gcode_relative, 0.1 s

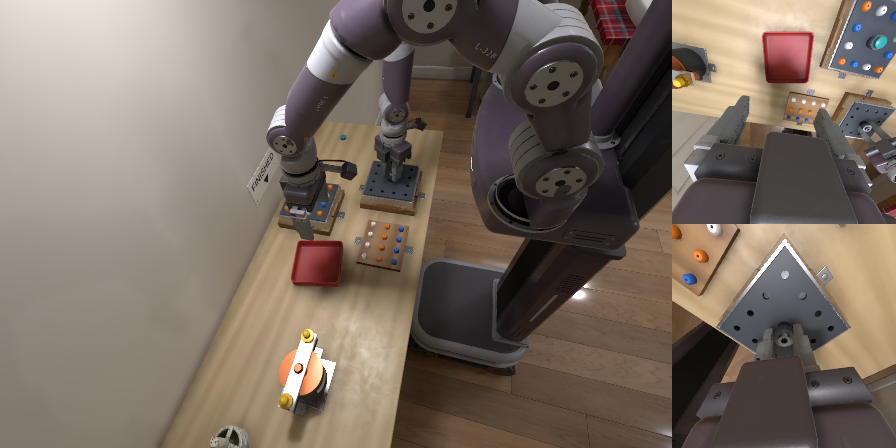R 344 -65 86, 1 0 -100, 82 -57 0, 26. L 457 238 244, 0 0 -100, 0 -100 0, 94. Base. Camera 226 624 800, 26 -54 -80, -95 -27 -12

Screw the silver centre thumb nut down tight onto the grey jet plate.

T1 G91 G1 X0.0 Y0.1 Z0.0 A-0.3 B-0.1 C-12.8 S0.0
